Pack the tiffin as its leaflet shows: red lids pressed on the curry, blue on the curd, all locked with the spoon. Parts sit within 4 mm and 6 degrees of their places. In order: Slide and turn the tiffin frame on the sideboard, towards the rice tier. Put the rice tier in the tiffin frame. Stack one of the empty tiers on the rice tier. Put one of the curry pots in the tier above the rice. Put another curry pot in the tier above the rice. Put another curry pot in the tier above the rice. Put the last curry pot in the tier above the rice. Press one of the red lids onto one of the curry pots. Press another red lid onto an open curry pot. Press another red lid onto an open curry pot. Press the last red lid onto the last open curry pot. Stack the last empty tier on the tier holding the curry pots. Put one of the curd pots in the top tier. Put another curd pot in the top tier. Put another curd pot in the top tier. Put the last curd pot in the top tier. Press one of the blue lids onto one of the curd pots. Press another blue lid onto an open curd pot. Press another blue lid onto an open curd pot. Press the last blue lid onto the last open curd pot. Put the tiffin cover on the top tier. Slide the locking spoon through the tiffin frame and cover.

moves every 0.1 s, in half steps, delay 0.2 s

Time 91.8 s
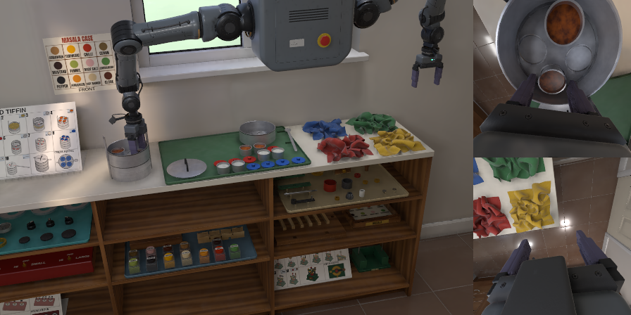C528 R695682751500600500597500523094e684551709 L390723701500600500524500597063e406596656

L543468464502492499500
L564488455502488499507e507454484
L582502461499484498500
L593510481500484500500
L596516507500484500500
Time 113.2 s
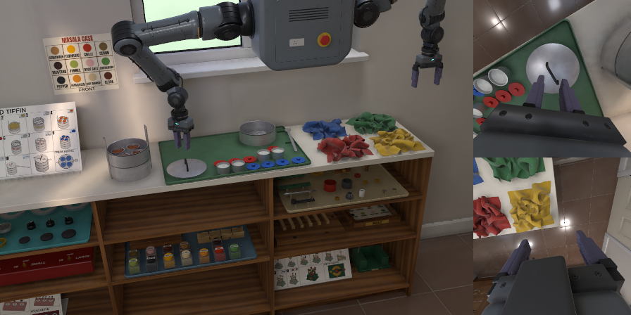C528 R695682751500600500597500523094e684550709 L440723701500600500411500545032e406600659

L598530534500510500500e519574577
L588530529500508500500e525568575
L574530527500506500500
L547528516500504500500
L524524507500504500500
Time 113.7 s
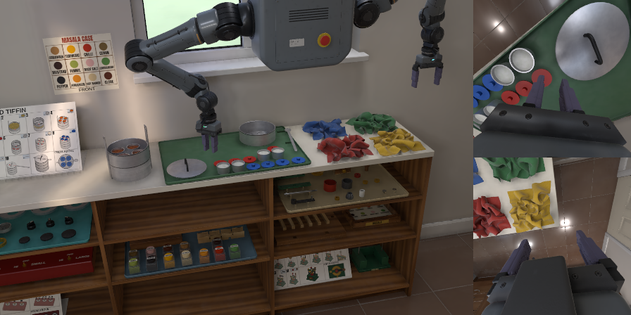C528 R695682751500600500597500523094e684551709 L466731710500600500415500553032e410620678

L508514501
hold
hold
hold
L500508500
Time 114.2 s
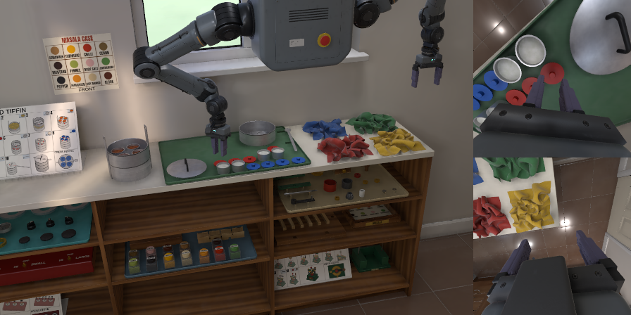C528 R695682751500600500597500523094e684551709 L474737712500600500416500555032e414627684

L500520500
L500534500
L497544500
L500538500
L500524500500500500468
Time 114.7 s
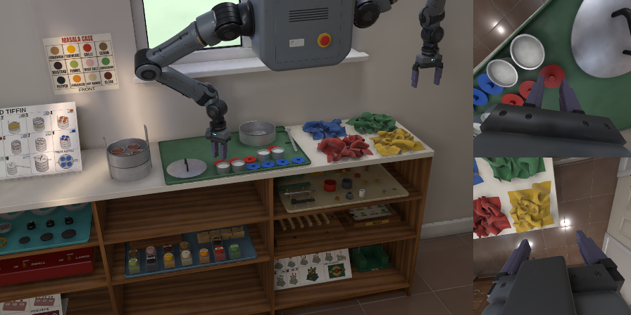C528 R695682751500600500597500523094e684551709 L473742712500600500416500555032e415629684

L500512500
L500506500
hold
L500500500
hold
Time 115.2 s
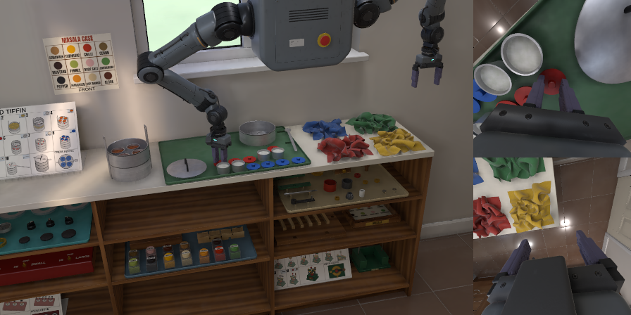C528 R695682751500600500597500523094e684551709 L473747712500600500416500555024e417632685

hold
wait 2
L500488500
L497474500
L485458494
L469448487
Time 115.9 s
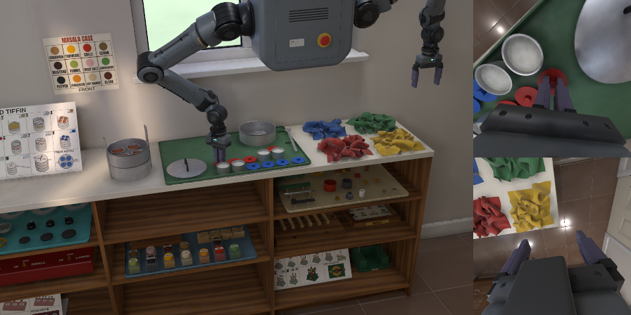C528 R695682751500600500597500523094e684551709 L473746712500600500416500555014e417632685

L443452477
L421462469
L410468463
L407470460
L409472461
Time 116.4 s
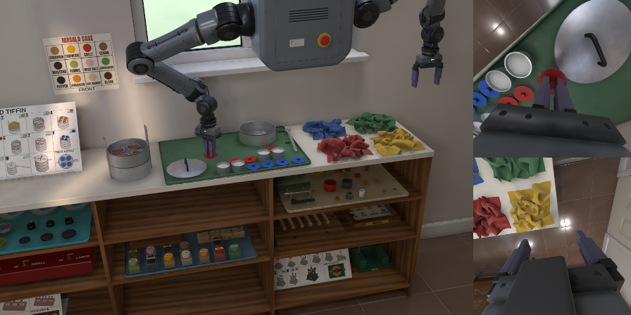C528 R695682751500600500597500523094e684551709 L461734707500600500416500555014e409619674

L407472462
L406470464
L407468462
L407468462
L407470462
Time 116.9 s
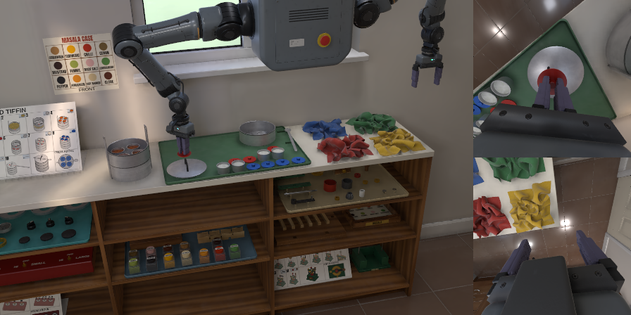C528 R695682751500600500597500523094e684551709 L435726697500600500416500555014e406599657

L407472462e512458454
L405472467e512466464
L404474481e508478478
L401480496
L403488523
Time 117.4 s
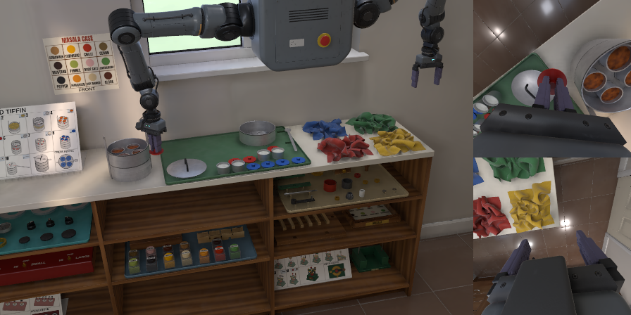C528 R695682751500600500597500523094e684551709 L409717687500600500416500555014e409586645

L407496545
L413500558
L416502561
L425502557
L435502550
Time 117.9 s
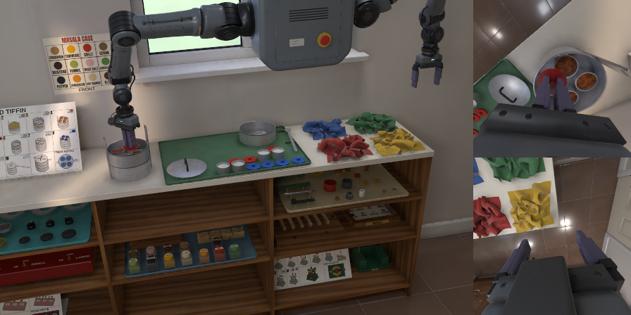C528 R695682751500600500597500523094e684551709 L383715694501600500416500555014e407590650

L454502535
L472502520
L486502509
hold
hold
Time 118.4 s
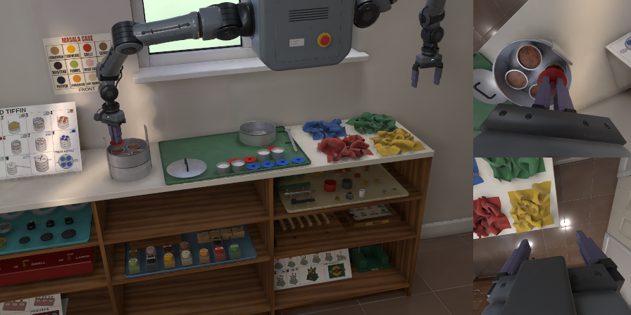C528 R695682751500600500597500523094e684550709 L368715706500600500416500555014e405599661

hold
L499506498
L499514498
L502526499
L503534500
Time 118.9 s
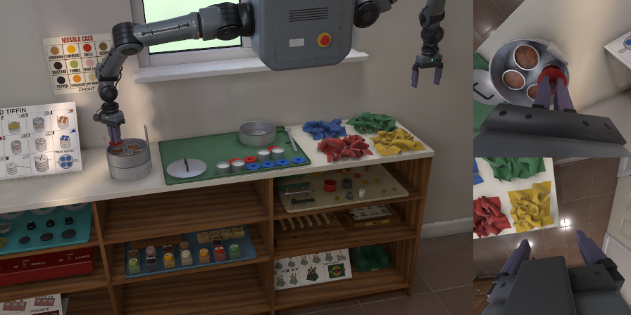C528 R695682751500600500597500523094e684550709 L367716706500600500416500555014e405600662

L501530502
L500520500
L499512498
L500510500
L501512502
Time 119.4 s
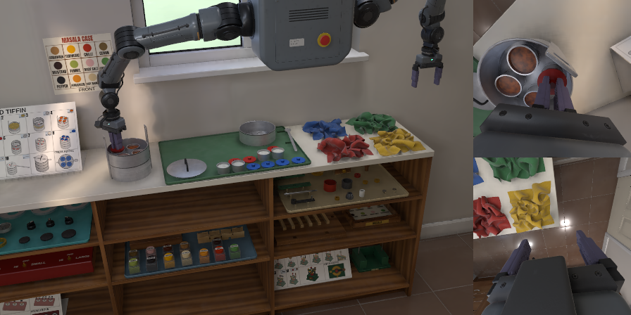C528 R695682751500600500597500523094e684550709 L367723706500600500416500555014e406604665

L503516500
L504518499
L506522498
L506522498
hold
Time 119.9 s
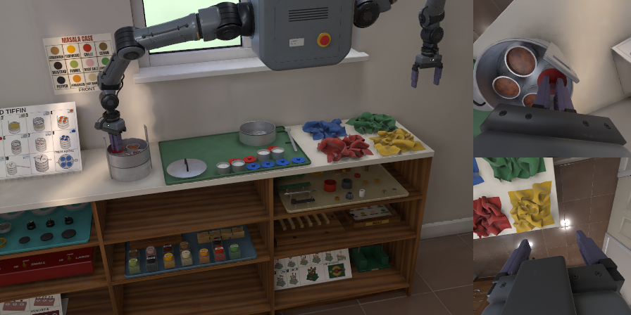C528 R694682751500600500597500523094e684550709 L367725706500600500416500555014e406605666

L504510499
L503498500
L500490500
L498482501
hold
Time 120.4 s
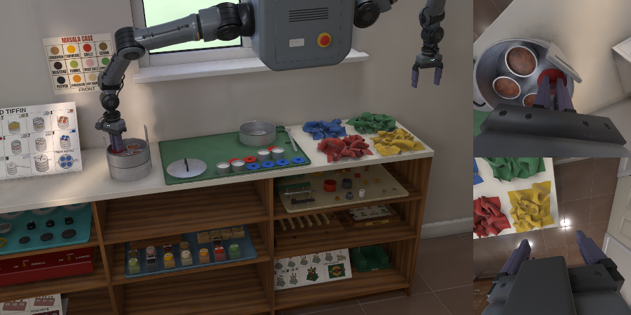C528 R695682751500600500597500523094e684551709 L367724706500600500416500555014e406605666

hold
hold
L499498498
L499500498
L500508500
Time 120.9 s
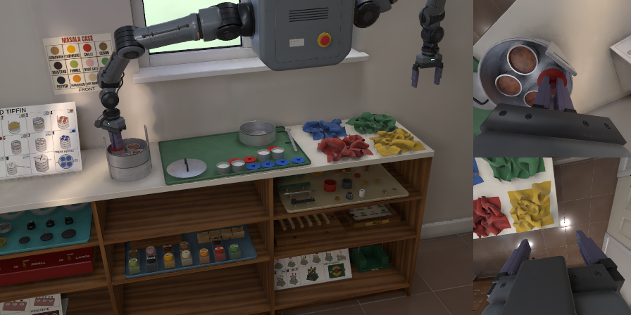C528 R695682751500600500597500523094e684550709 L367722706500600500416500555014e406604665

L500514503500500500514
L498512501
L500506500
hold
hold
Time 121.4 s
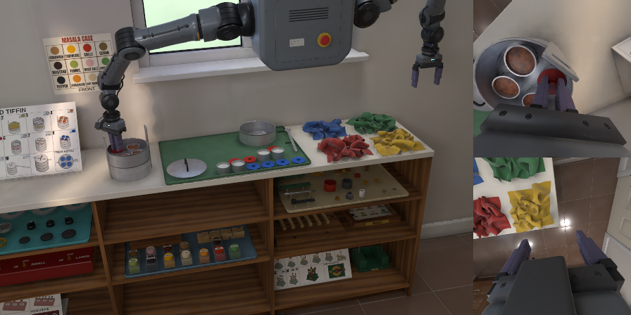C528 R695682751500600500597500523094e684550709 L367725706500600500416500555025e406605666

hold
hold
L500490500
L502476499
L502456499
L506442495
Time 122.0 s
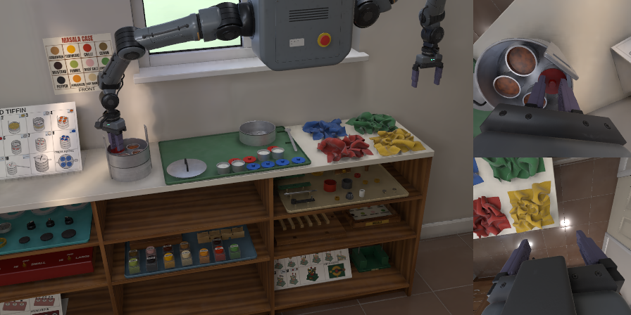C528 R695682751500600500597500523094e684550709 L367723706500600500416500555028e406604666

L523450487500502500500
L542468473500504500500
L564486458502504499500
L577498449500506500504
L590504455499508498500
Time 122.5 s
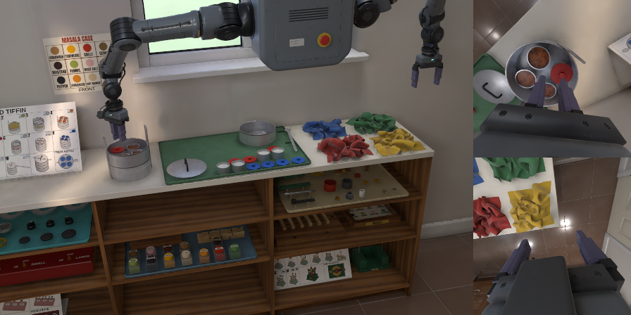C528 R695682751500600500597500523094e684550709 L374711702499600500417499556028e406595656

L594506467500508497500e509478467
L597512485502506499500
L599518504500506500500
L599520517500508500500
L598520525500508500500
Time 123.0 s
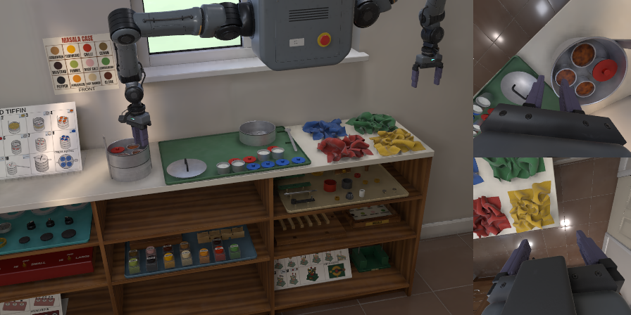C528 R694682751500600500597500523094e684550709 L399713693500600500421500562032e408586646

L597522527499506498500
L597522527499506498500
L596522525500508500500
L596522525500508500500
L597522527500506500500
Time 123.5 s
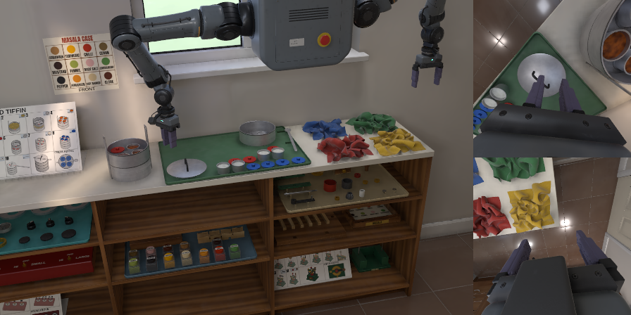C528 R695682751500600500597500523094e684550709 L427719700500600500426500567032e406593652

L597520527502506499500
L598520525502508499500
L596522525500508500500
L597522527500508500500e518568576
L597522527500506500500
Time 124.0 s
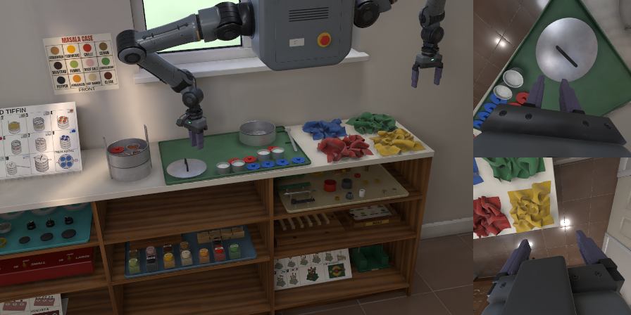C528 R694682751500600500597500523094e684550709 L454725706500600500431500572032e406608666

L597520527500506500500
L594522523500506500500
L585524521500506500500
L569526518498506501500
L546524512
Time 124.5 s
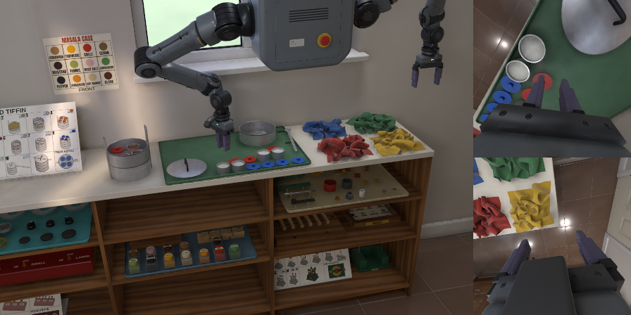C528 R695682751500600500597500523094e684551709 L480731713500600501435500576032e415627687

L521520506500502500500
L504512499
L502504499
hold
hold
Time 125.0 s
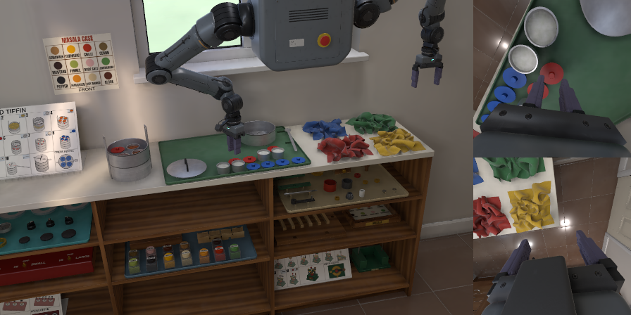C528 R694682751500600500597500523094e684551709 L489736716500600500437500578032e422637695

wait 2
L498508501
L498520501
L502534499
L502542499
L500538497e507508502
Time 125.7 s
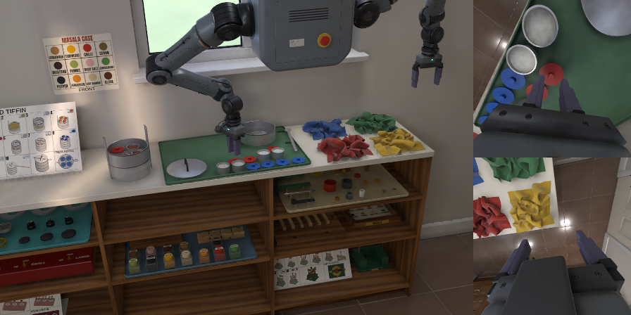C528 R695682751500600500597500523094e684551709 L489739716500600500437500578032e423637694

L500524500502500499468
L500512503
L500506500
hold
hold
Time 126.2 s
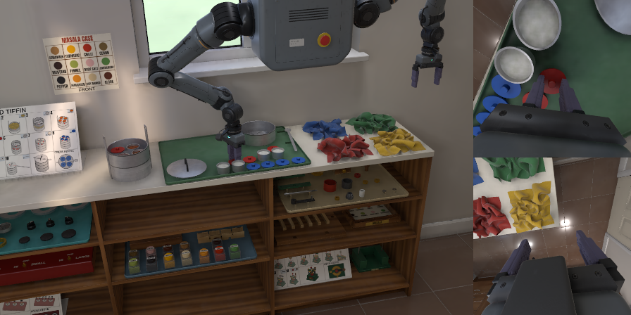C528 R695682751500600500597500523094e684551709 L489747716500600501437500578032e424640694

hold
hold
hold
hold
L500488500
L496474498
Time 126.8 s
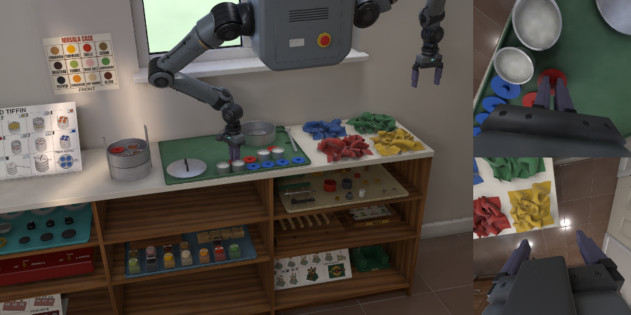C528 R695682751500600500597500523094e684551709 L489747716500600501437500578014e425640694

L483458496
L468450490
L441456476
L419468468
L408472464
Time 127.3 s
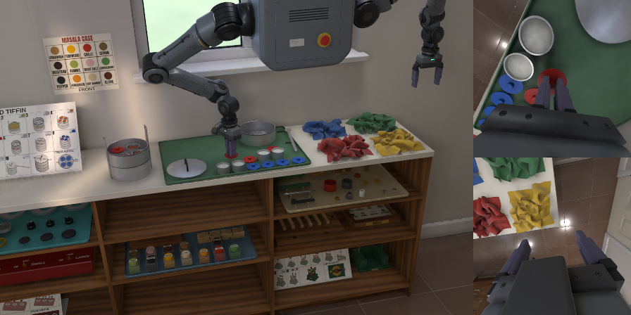C528 R695682751500600500597500523094e684551709 L484737714500600501437499578014e420635692

L404474465
L403476463
L404474462
L404474462
L403476463
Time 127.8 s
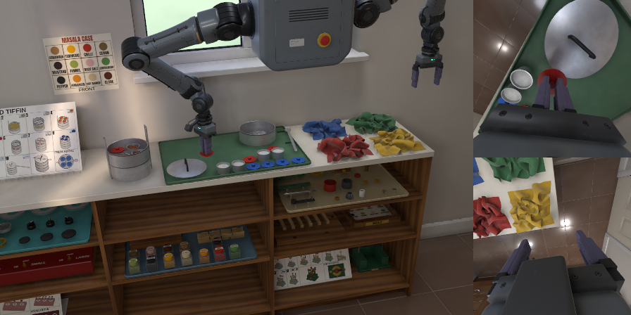C528 R695682751500600500597500523094e684551709 L458730704500600501437500578014e408615671

L403476463
L401474462
L403474463
L403474463
L404474462e511458457
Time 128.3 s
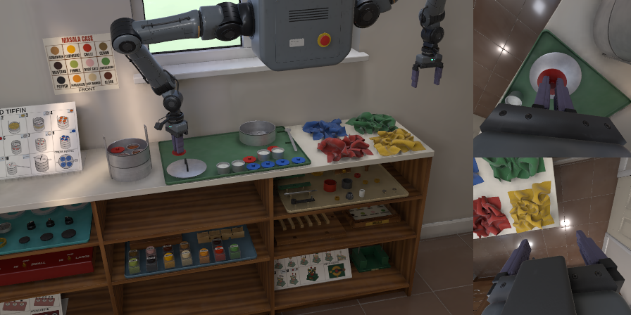C528 R695682751500600500597500523094e684551709 L430723694500600501437500578014e406595654

L404476462
L401478470
L398480480
L398486498
L399492516
